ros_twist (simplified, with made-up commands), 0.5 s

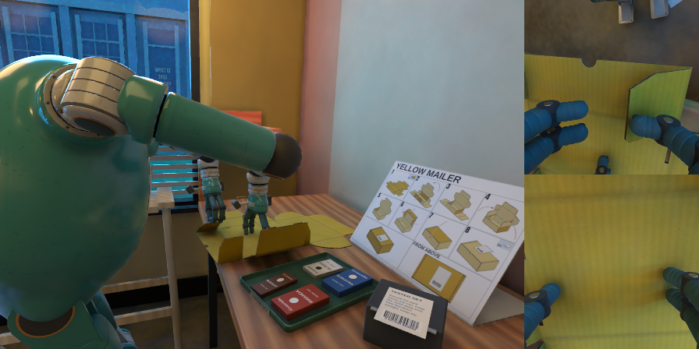R 459 -60 18, 0 1 -100, 13 99 1, 102, tips 0 -60 145, 12 57 146, -12 62 146. L 357 34 53, -4 -31 -95, 13 94 -31, 36, tips 0 25 129, 12 -28 131, -12 -28 131. Base. Camera -39 -792 401, 56 80 -20, 82 -57 3

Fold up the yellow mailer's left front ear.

right_twist: {linear: {x: 0.000, y: 0.000, z: 0.000}, angular: {x: 0.00, y: 0.00, z: 0.00}}
right_gripper: {position: 0.099}
right_thumb: {thumb_x: 0.000, thumb_y: 0.000, thumb_z: 0.000}
right_index: {index_x: 0.000, index_y: 0.000, index_z: 0.000}
right_middle: {middle_x: 0.000, middle_y: -0.010, middle_z: 0.000}
left_twist: {linear: {x: -0.004, y: -0.030, z: -0.075}, angular: {x: 0.30, y: -0.05, z: 0.00}}
left_gripper: {position: 0.041}
left_thumb: {thumb_x: 0.000, thumb_y: 0.008, thumb_z: 0.001}
left_index: {index_x: 0.000, index_y: 0.000, index_z: 0.000}
left_middle: {middle_x: 0.000, middle_y: 0.000, middle_z: 0.000}
cmd_vel: {linear: {x: 0.000, y: 0.000}, angular: {z: 0.000}}
